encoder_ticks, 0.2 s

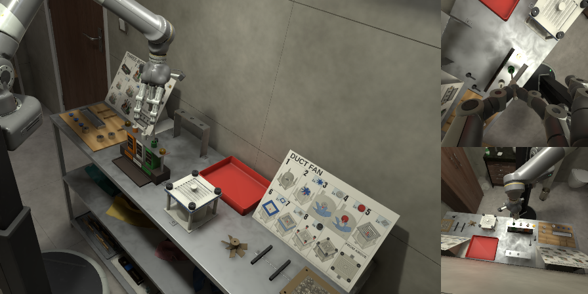R joints 3 49 -72 107 26 77 72, 339 -417 326, -7 1 -100, -99 11 7, 2, tips 0 -14 176, 30 97 176, 0 12 178, -30 95 177. Torso joints 937. Base. Camera -779 -708 978, 82 2 -57, 11 -99 13
2081,2605,1234,3270,2340,2927,2866,2,0,-14,176,30,97,176,0,12,178,-30,95,177,937,0,0,2048

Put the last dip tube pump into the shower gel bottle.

2096,2632,1262,3282,2390,2889,2861,0,0,-5,172,30,97,176,0,-2,172,-30,95,177,937,0,0,2048
